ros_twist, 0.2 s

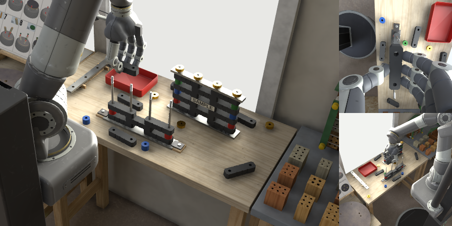R 477 90 1091, 4 0 -100, 100 7 4, 19, tips 0 -23 174, 30 20 177, 0 20 178, -30 21 177. Base. Camera -554 -716 1975, 66 40 -63, 56 -83 6

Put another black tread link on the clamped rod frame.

twist: {linear: {x: 0.039, y: -0.195, z: -0.049}, angular: {x: 0.03, y: -0.02, z: 0.01}}
gripper: {position: 0.005}
thumb: {thumb_x: 0.000, thumb_y: 0.000, thumb_z: 0.000}
index: {index_x: 0.000, index_y: 0.000, index_z: 0.000}
middle: {middle_x: 0.000, middle_y: 0.000, middle_z: 0.000}
ring: {ring_x: 0.000, ring_y: 0.000, ring_z: 0.000}
cmd_vel: {linear: {x: 0.000, y: 0.000}, angular: {z: 0.00}}
